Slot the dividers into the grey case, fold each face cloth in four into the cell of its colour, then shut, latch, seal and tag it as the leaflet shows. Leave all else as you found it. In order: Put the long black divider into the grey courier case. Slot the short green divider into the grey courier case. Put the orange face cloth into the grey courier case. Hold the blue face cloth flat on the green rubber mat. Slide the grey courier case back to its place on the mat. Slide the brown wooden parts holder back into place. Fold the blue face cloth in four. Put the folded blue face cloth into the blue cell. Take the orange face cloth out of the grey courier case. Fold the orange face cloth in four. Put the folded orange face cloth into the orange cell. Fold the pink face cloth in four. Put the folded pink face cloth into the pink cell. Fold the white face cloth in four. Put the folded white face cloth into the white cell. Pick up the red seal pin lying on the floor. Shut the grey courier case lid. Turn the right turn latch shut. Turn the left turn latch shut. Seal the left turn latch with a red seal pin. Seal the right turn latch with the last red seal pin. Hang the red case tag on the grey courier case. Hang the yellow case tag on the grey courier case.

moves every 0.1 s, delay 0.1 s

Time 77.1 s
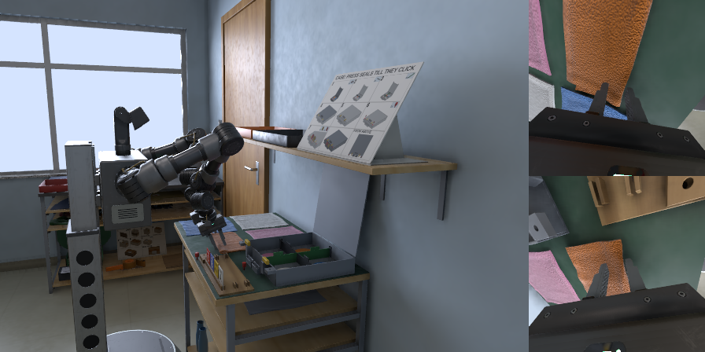C510 R454644640531594513412534466037e464525617 L439643680531594514412534467036e419537715

L496483499
hold
hold
hold
hold
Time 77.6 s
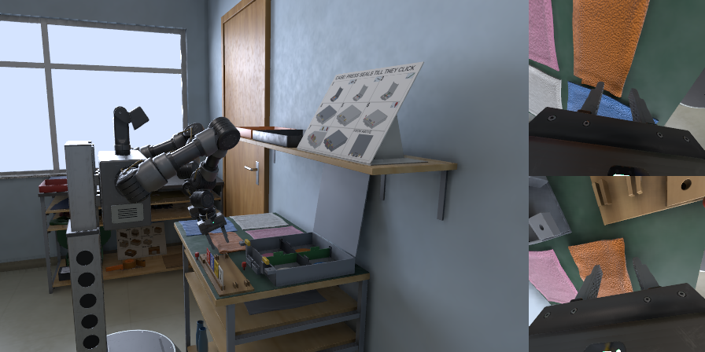C510 R454642640531594513412534466055e462522618 L437637680532594514412534467044e417532716

hold
R501498501500499501500 L499498503499500501500
R503496503499497501500e504500486 L498496508
R506492505497494502500e507500475 L495492516499500502500
R508490507496491504500e508501469 L492488524499500504500
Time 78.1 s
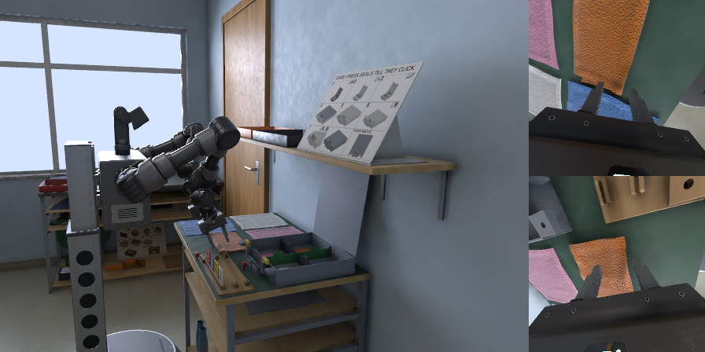C510 R455642640530594513413533465055e462522616 L437636681531594513412533466044e417531718

R510487509495489505500e507500468 L490485530498499505500
R511486511494487505500e506503473 L489485533498499505500
R508489511494485504500e506507480 L490486531498500504500
R505493510495483503500e507510486 L492488527498500504500
R502496510496482502500e508512491 L493491523498500504500
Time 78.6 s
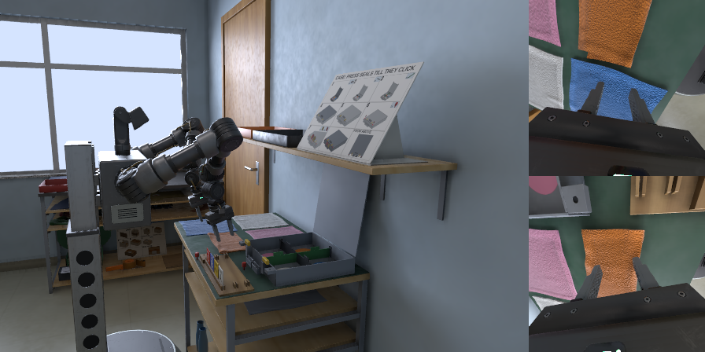C510 R460636645520597509420522444055e466523602 L432629696524597510410526465044e410525737

R501497509496482502500e508514494 L493492522499500504500
R501499509496482502500e507514497 L493492522499500504500
R501499509496482502500e504508500 L493492522499500504500
R500498510496482502500 L493492522499500504500
R500498509496482502500 L493492521499500503500
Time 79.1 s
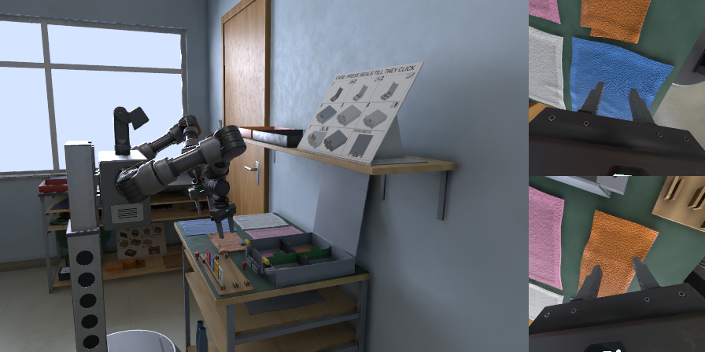C510 R460634650514599508442514420055e469529599 L428625707517598507408519465044e401523752

R500498509496482502500 L493492521499500503500
R501498509497482502500 L493492521499500504500
R501498509497482502500 L494492522498500504500
R500499509497482502500 L494492522498500503500
R499501509497482502500 L494493521499500503500
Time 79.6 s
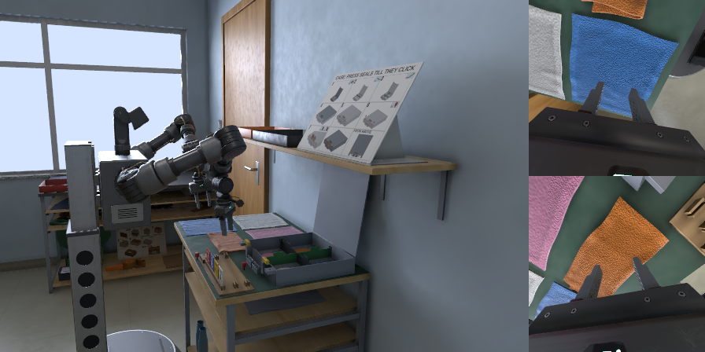C510 R461633655507600504474506404055e469529604 L424620720510599504407511464044e390522766

R499502509498481502500 L494494520499500503500
R499503509498481502500e498500511 L495494520499500503500
R499504509499481501500e498500512 L495494520499500504500
R498504509499482501500e498501512 L495494520499500504500
R498505509499482502500 L496494520499500503500
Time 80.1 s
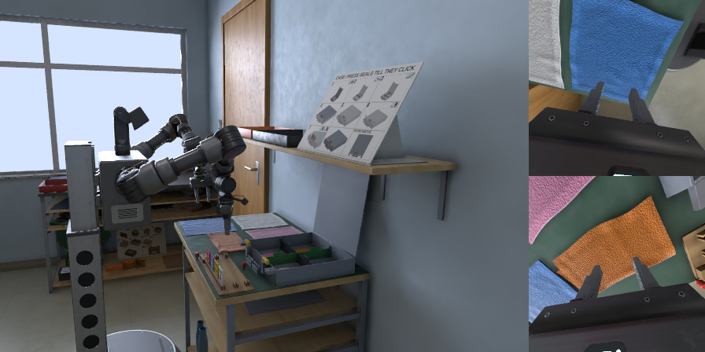C510 R460635660503600502508502400055e468530609 L421617730504600502407505464044e382521773

R499507508498483502500 L495495520499500503500
R499509508499484501500 L496495521499499503500
R499514506499489501500 L497496520e486498508
R499519503500494501500 L497498519500500501500
R499518500 L499499514
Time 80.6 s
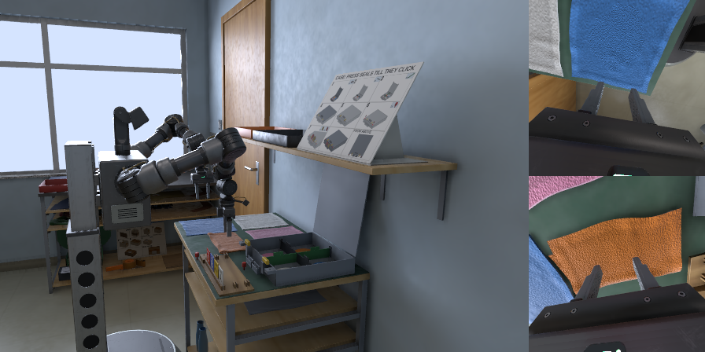C510 R459639664500600500532500405055e468533614 L419615740500600500407500463044e376522778

R500512499 L500499509
R500506500500500499500 L500500504500500500500
R500502500 L499500501
hold
hold
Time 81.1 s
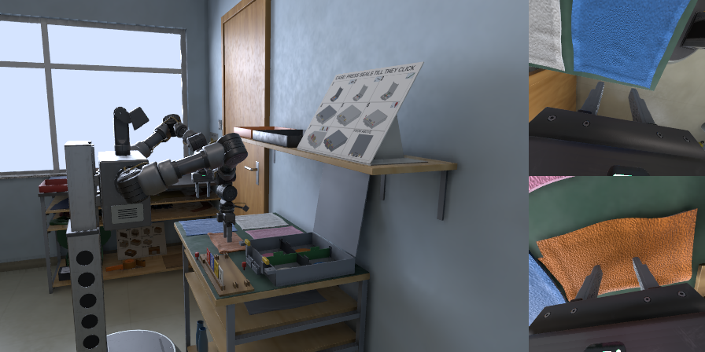C510 R459645664500600500534500406055e469537616 L419614744500600500407500464044e373522780

hold
R500501500
R500502500
R500503500
R500503500
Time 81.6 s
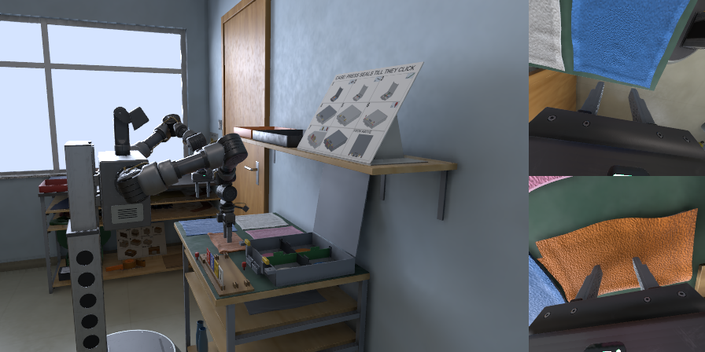C510 R459645664500600500534500406055e470537616 L419614744500600500407500464044e373522780

R500503500
R500503500
R500504500
R500504500
R500503500
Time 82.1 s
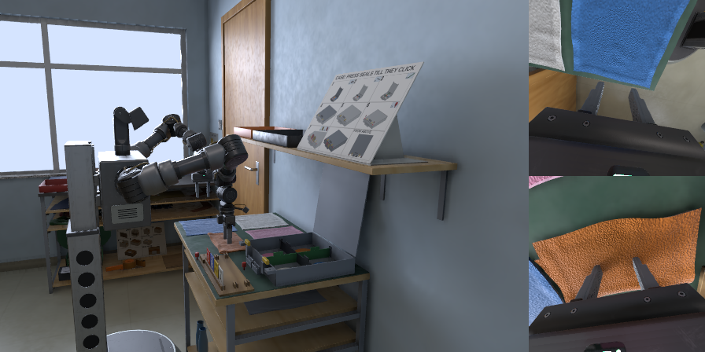C510 R459647664500600500534500406055e470539616 L419614744500600500407500464044e373522780

R500503500
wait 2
R500503500500500501497
R500503500500500501509
R500503500500500500497
hold
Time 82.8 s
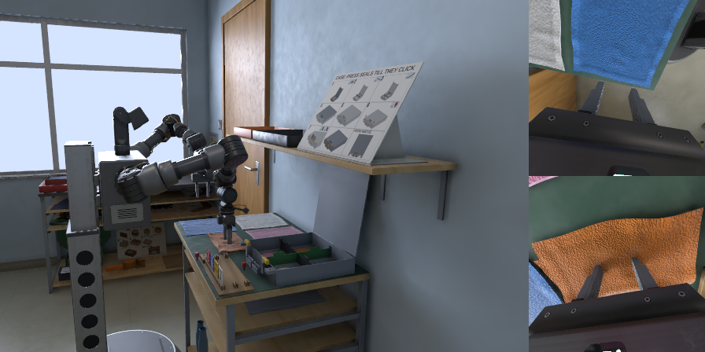C510 R459647664500600500534500406054e470539616 L419614744500600500407500464044e373522780

R500503500500500500497
hold
R500503500500500500497
hold
R500503500500500500497
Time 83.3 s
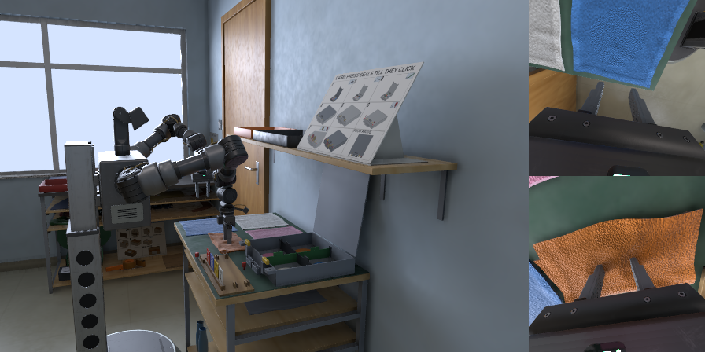C510 R459647664500600500534500406047e470539616 L419614744500600500407500464044e373522780

hold
R500503499500500500497
hold
R500503500500500501497
hold
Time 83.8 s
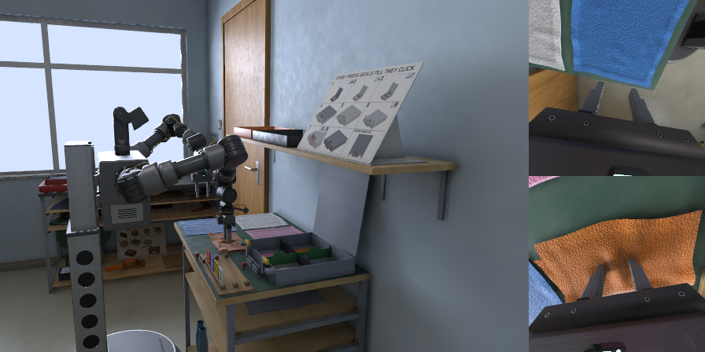C510 R459647664501600500534500406040e470539616 L419614744500600500407500464044e373522780

R500503500500500500497
hold
R500504499500500500497
R500503499
R500503499500500500497
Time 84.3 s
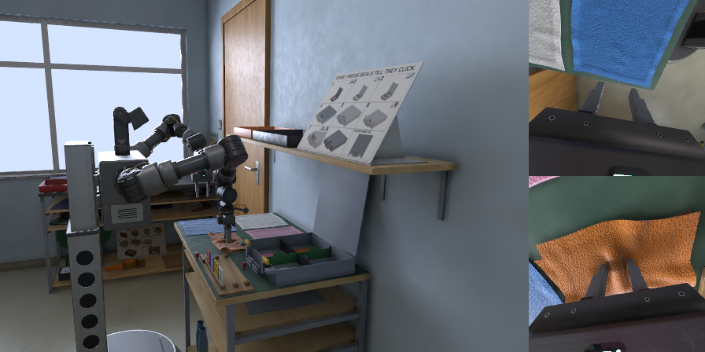C510 R459647664500600501534500406035e470539616 L419614744500600500407500464044e373522780

hold
R500503500500500500497
hold
R500504500500500501497
hold
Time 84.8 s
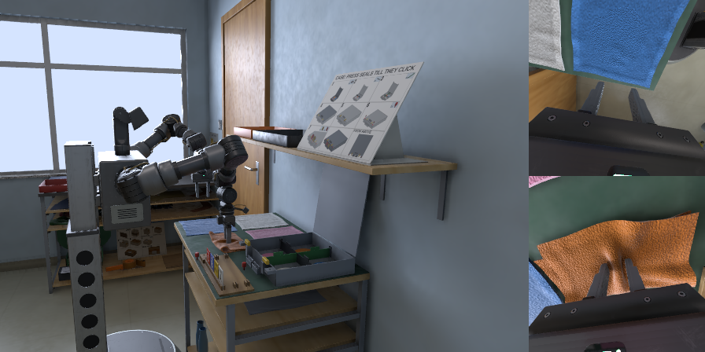C510 R459647664501600501534500406030e470539616 L419614744500600500407500464044e373522780

R500503499500500500497
hold
R500503500500500500497
hold
R500504499499500500497
